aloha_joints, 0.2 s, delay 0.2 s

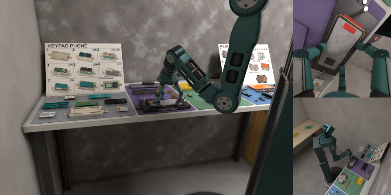R joints 5 -4 134 -26 -98 -148, 357 -75 841, 0 0 -100, -66 75 0, 87, tips 0 -53 152, 45 26 152, -44 26 152. Torso joints 638. Base. Camera 58 758 1198, 41 -84 -36, -89 -45 3
[0.095, -0.075, 2.347, -0.461, -1.708, -2.588, 0.59, 0.000, -0.053, 0.152, 0.045, 0.026, 0.152, -0.044, 0.026, 0.152, 0.638, 0.000, 0.000, 0.000]

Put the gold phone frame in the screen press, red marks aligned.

[0.094, -0.077, 2.347, -0.462, -1.708, -2.586, 0.67, 0.000, -0.059, 0.152, 0.049, 0.028, 0.152, -0.049, 0.028, 0.152, 0.638, 0.000, 0.000, 0.000]
